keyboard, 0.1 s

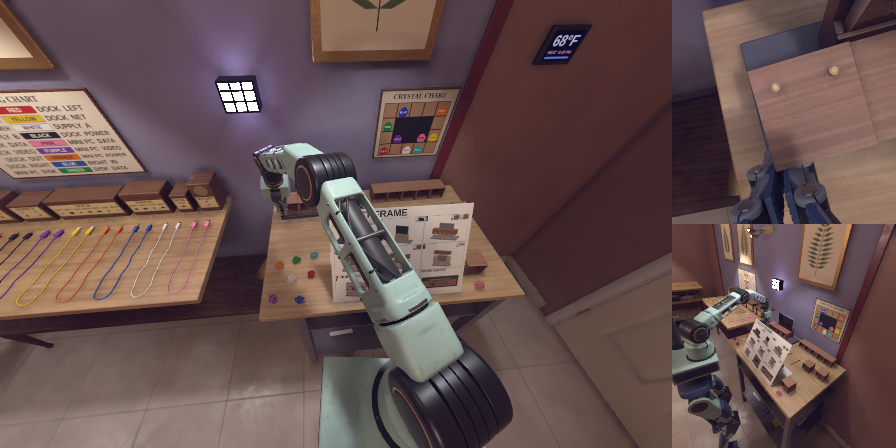R -218 651 657, -3 98 19, 99 0 14, 2. Base. Camera 706, 0 74 67, 100 0 0

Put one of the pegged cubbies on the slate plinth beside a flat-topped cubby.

> a1 w1 x2
